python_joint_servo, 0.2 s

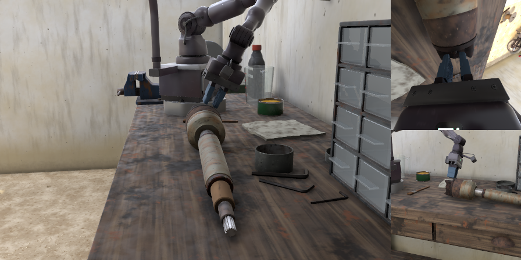R joints 6 72 -64 95 43 56 -19, 224 -355 989, -41 -15 -90, -76 -49 43, 18. Camera 626 -1290 1169, -42 87 -25, 90 43 -2
arm.servo_j([0.105, 1.248, -1.114, 1.661, 0.755, 0.985, -0.336])
arm.gripper.move(0.018)

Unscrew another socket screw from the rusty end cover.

arm.servo_j([0.114, 1.257, -1.101, 1.666, 0.763, 0.965, -0.342])
